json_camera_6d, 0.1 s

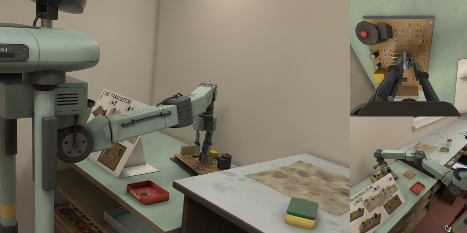R 110 140 1725, -8 97 23, -91 2 -42, 25. Base. Camera 595, 8 -97 -22
{"arm": {"position": [0.110, 0.140, 1.725], "rotation": [0.416, 0.242, -0.877, -0.906, 0.023, -0.423], "gripper": 0.025}, "base": [0.000, 0.000, 0.000]}

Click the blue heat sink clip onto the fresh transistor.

{"arm": {"position": [0.110, 0.141, 1.725], "rotation": [0.416, 0.242, -0.877, -0.906, 0.022, -0.423], "gripper": 0.030}, "base": [0.000, 0.000, 0.000]}
